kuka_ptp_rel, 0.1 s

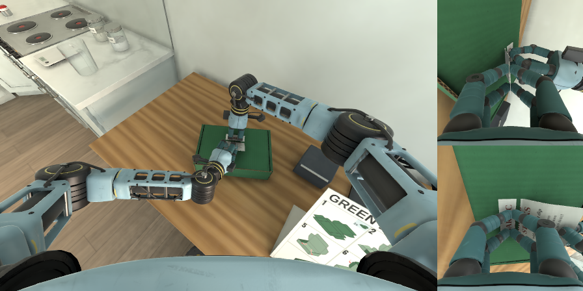R joints 71 14 -83 60 -103 83 53, 541 -63 87, -7 4 -100, -99 12 7, 0, tips 19 -3 129, 19 8 130, -19 5 129, -19 -7 129. L joints 49 28 -96 111 -20 -63 -86, 469 -42 111, 82 -38 -42, 43 -6 90, 0, tips 19 5 129, 19 -8 131, -19 -5 130, -19 7 130. Torso joints 793. Base. Head 0 56. Camera 124 0 641, 56 0 -83, 0 -100 0

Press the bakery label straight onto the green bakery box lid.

R: PTP_REL {A1 0.00, A2 -0.03, A3 0.00, A4 -0.06, A5 0.01, A6 0.00, A7 -0.03}
R: SET_thumb({thumb_x 0.0, thumb_y 0.7, thumb_z 1.0})
R: SET_middle({middle_x 0.0, middle_y -1.1, middle_z 0.5})
R: SET_ring({ring_x 0.0, ring_y 1.2, ring_z 0.0})
L: GRIP(0.2)
